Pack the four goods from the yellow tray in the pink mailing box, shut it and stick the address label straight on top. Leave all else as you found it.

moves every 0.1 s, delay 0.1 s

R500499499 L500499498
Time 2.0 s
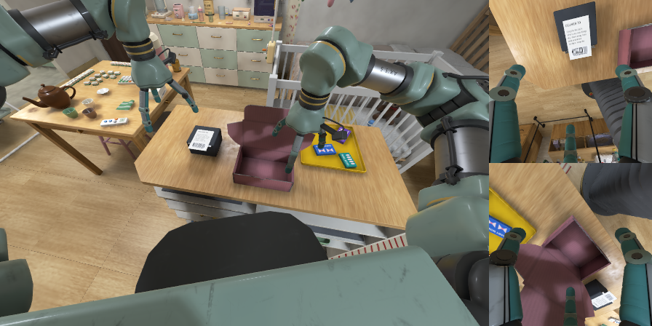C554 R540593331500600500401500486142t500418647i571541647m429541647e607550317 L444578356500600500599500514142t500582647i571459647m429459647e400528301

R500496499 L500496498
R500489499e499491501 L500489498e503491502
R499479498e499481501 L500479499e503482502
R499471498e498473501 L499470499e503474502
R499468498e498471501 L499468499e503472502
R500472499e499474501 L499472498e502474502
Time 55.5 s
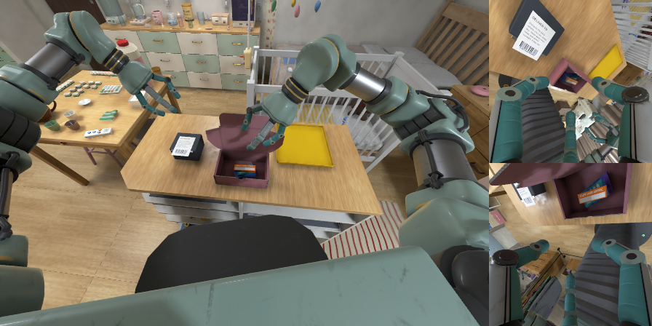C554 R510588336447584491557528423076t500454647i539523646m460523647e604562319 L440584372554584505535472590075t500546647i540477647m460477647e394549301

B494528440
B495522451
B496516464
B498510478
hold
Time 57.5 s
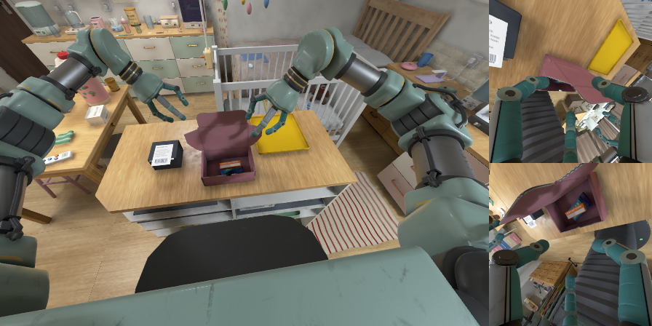C554 R515588355446584490557527423076t500454647i539523646m460523647e600558321 L446594373553584505535473590075t500546647i540477647m460477647e396556302

R513502563
R509508559
R503515551 L500499498
R495520533
R489522515
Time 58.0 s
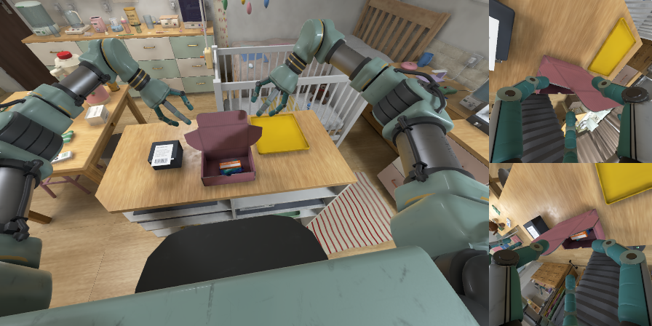C554 R519591378446584490557527423076t500454647i539523646m460523647e589555326 L448597373553584505535472590075t500546647i540477647m460477647e397558302

R490516502
hold
hold
R500499498
hold
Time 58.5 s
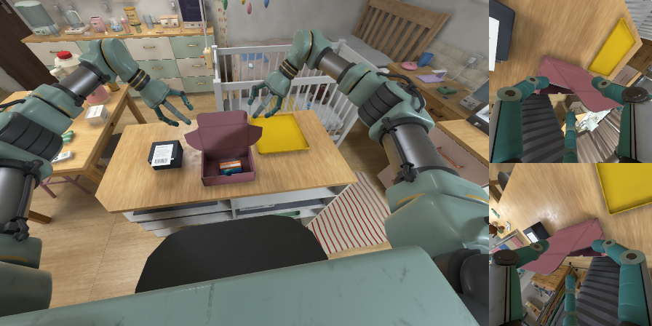C554 R516597382447584490557528423076t500454647i539523646m460523647e584557328 L448597373554584505535472590075t500546647i540477647m460477647e397558302

hold
hold
hold
R500498497
hold
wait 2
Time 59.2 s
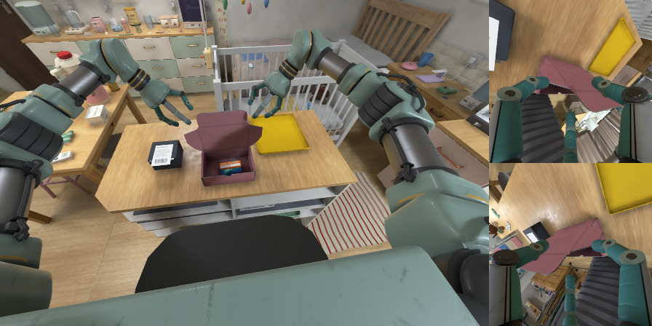C554 R516597382447584491557528423076t500454647i539523646m460523647e585557328 L448597373554584505535472590075t500546647i540477647m460477647e397558302

R494507497 L505507499
R489516496500501500500 L511516500
R483525495499502499500 L517524501499498500500
R483527496499505498500 L518526502498496501500
R483524497497509497500 L517525502496491501500
R486521497495514496500 L515521501494487502500
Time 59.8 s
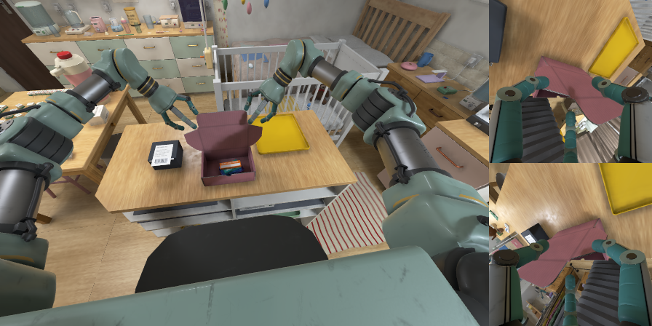C554 R512604381447584491556526421076t500454647i539523646m460523647e582561328 L452604374553584505533473591075t500546647i540477647m460477647e399562303

R491514497492519495500 L510515499490481503500
R496509497488524493500 L505508498487476504500
R500506495486528493500 L501506495485472503500
R502506492484530494500 L500506492484470501500
R502508489483530496500 L501508489483470499500
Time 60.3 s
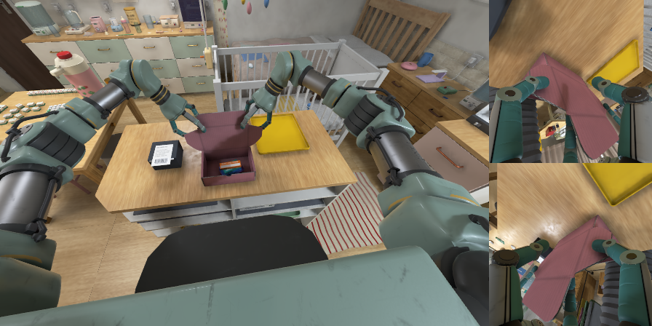C554 R508611381452587494533512406076t500454647i540523646m460523647e580564328 L456611374548588507508488599075t500546647i540477647m460477647e401565304

R501508487483530498500 L503509488482470498500
R497508487484528499500 L506508488483472496500i499498500
R494507486485525501500 L509506489486475495500
R489504486489519501500i499504501m500498500 L514504490490481496500i499496500
R486502486493512502500i499505501m500498500e495514499 L518502491494488497500i499495500m500503499
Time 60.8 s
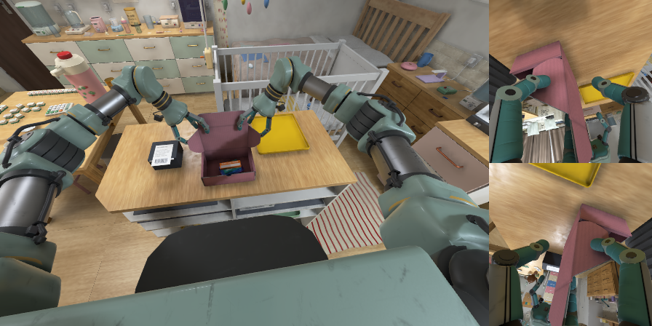C554 R508614376452587493489486402075t500454647i540520646m460524647e583569327 L457614370548587506464514592075t500546647i540480647m460475647e399570302

R485499488498504504500i499506501m500498500 L519500492499495496500i499494500
R487498490502498507500 L516498493504501494500i499494500m499502499
R493496491507493513500i498505500 L510496494510507489500i499494500
R498495492511489519500i498504500 L504494493515511484500m498501500
R503494492513486525500 L499494492520515480500i497497500e485533477
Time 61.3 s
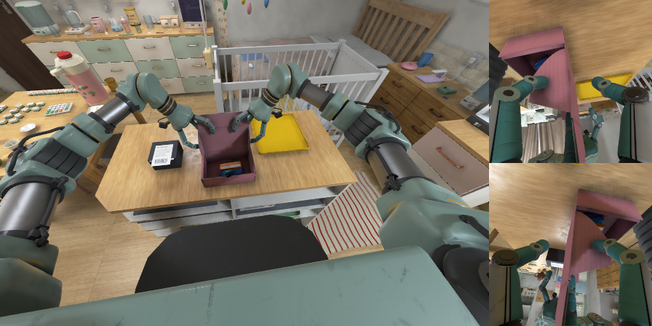C554 R503614373446584494487484402076t500454647i541524647m460522647e583574325 L463614367554584508461516591076t500546647i541476646m461478646e398573300

R505494492515484528500m500501500 L497494491522516477500m500499501
R507495492516483530500i497501500 L495495491524517476500i496500500
R508496493516483530500i497500500 L495496491524517476500
R508497493516483529500i497499500 L493498491524516477500i497502500
R508498494515484528500i498498500 L494499492522516478500i497503500
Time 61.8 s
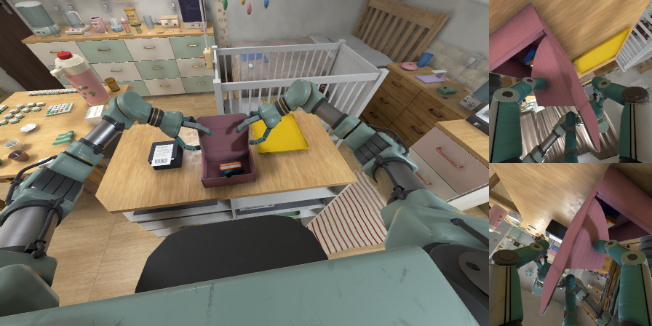C554 R504612370419559493512505401077t500454647i540526647m460523647e593587317 L463612365580559514486495599077t500546647i540473646m460477647e392587290

R507499495513487524500i499497500 L494499493519513481500i498504500
R505499496510490518500 L496499494515510485500
R503499497506494511500i500497500 L498499496509506491500i500504501
hold
Ri501497500 Li501503501
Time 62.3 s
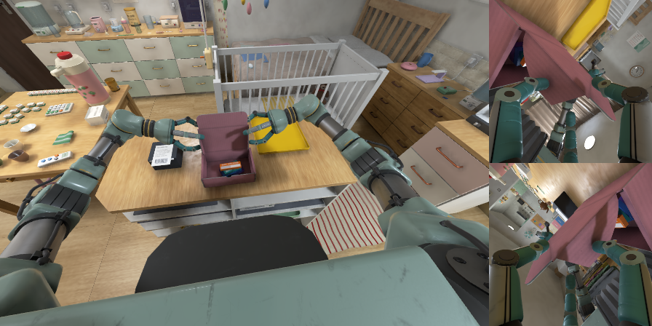C554 R507611368407533485524528407075t500454647i538524647m460523647e593595313 L460611362594533511499472596075t500546647i538476646m460477647e393595286

hold
Li502501500
hold
R499500496503500501500 L502500497503501500500
R500503492509499501500i501500500 L503503492509501501500
R501507486517499503500 L503507486517502502500i502500500
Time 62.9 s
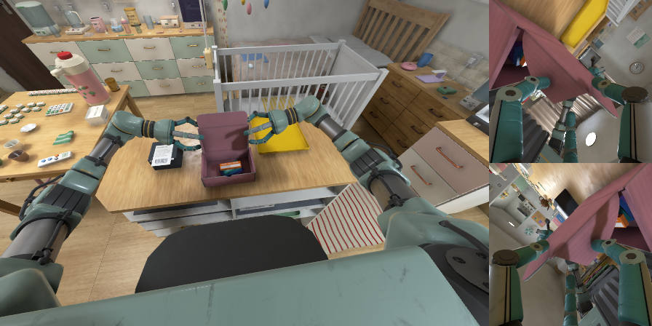C554 R507611368406532485525530408075t500454647i539522646m460523647e593595313 L460611362594532510500470595074t500546647i539478647m460477647e393596286

R503511480525498504500 L504511480524502503500i502499500
R504515475530498505500 L504514476530503503500
R504518472533498505500 L504518473533502504500
R504521472534499505500 L504521472535501504500
R503523473535499505500 L504523473535501504500i501499501
